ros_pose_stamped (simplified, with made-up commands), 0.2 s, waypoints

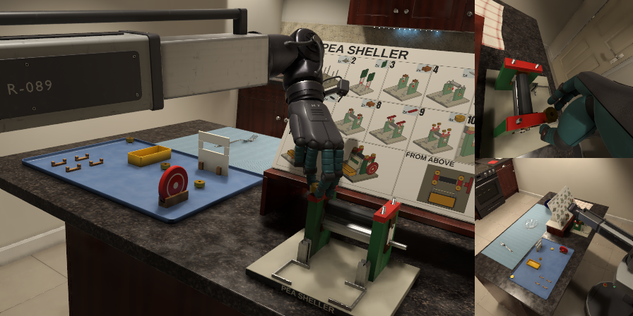R 656 -157 142, 0 1 -100, -48 -88 -1, 35, tips 15 23 122, 24 73 123, 6 72 123, -8 30 74, -18 31 65. Base. Camera 89 -548 381, 67 69 -29, 73 -68 7
pose: {position: {x: 0.6560, y: -0.1575, z: 0.1425}, orientation: {x: -0.969, y: 0.248, z: 0.001, w: 0.004}}
gripper: {position: 0.0349}
thumb: {thumb_x: 0.0155, thumb_y: 0.0226, thumb_z: 0.1216}
index: {index_x: 0.0241, index_y: 0.0727, index_z: 0.1226}
middle: {middle_x: 0.0058, middle_y: 0.0723, middle_z: 0.1229}
ring: {ring_x: -0.0083, ring_y: 0.0298, ring_z: 0.0736}
little: {little_x: -0.0179, little_y: 0.0311, little_z: 0.0653}
base: {forward: 0.0000, left: 0.0000, turn_left: 0.000}

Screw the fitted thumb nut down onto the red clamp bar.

pose: {position: {x: 0.6556, y: -0.1575, z: 0.1421}, orientation: {x: -1.000, y: -0.028, z: -0.002, w: 0.004}}
gripper: {position: 0.0343}
thumb: {thumb_x: 0.0154, thumb_y: 0.0234, thumb_z: 0.1216}
index: {index_x: 0.0242, index_y: 0.0723, index_z: 0.1225}
middle: {middle_x: 0.0057, middle_y: 0.0731, middle_z: 0.1233}
ring: {ring_x: -0.0086, ring_y: 0.0312, ring_z: 0.0778}
little: {little_x: -0.0178, little_y: 0.0321, little_z: 0.0701}
